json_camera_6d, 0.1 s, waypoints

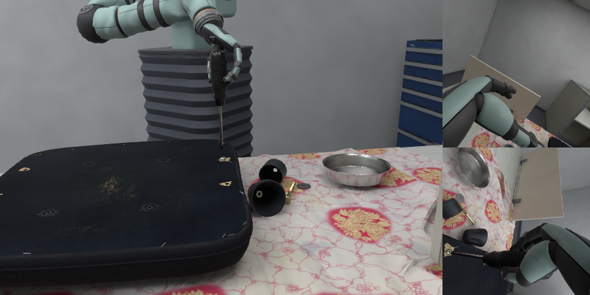R -2 -144 810, -23 96 -15, 87 13 -49, 26, tips 13 20 104, 18 58 105, 3 59 105. L 406 -565 1032, -68 50 -53, -69 -21 69, 81, tips 13 10 103, 18 -89 104, 3 -89 105. Camera 354, -4 -96 -29
{"right": {"position": [-0.002, -0.144, 0.810], "rotation": [0.448, 0.244, 0.860, 0.865, 0.126, -0.486], "gripper": 0.026, "thumb": [0.013, 0.020, 0.104], "index": [0.018, 0.058, 0.105], "middle": [0.003, 0.059, 0.105]}, "left": {"position": [0.406, -0.565, 1.032], "rotation": [-0.233, -0.840, -0.491, -0.691, -0.212, 0.691], "gripper": 0.081, "thumb": [0.013, 0.010, 0.103], "index": [0.018, -0.089, 0.104], "middle": [0.003, -0.089, 0.105]}}

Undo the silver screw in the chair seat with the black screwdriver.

{"right": {"position": [0.002, -0.144, 0.805], "rotation": [0.873, 0.427, 0.237, 0.117, 0.289, -0.950], "gripper": 0.012, "thumb": [0.016, 0.045, 0.095], "index": [0.017, 0.043, 0.100], "middle": [0.004, 0.051, 0.102]}, "left": {"position": [0.408, -0.565, 1.032], "rotation": [-0.232, -0.842, -0.488, -0.692, -0.210, 0.691], "gripper": 0.081, "thumb": [0.013, 0.010, 0.103], "index": [0.018, -0.089, 0.104], "middle": [0.003, -0.089, 0.105]}}
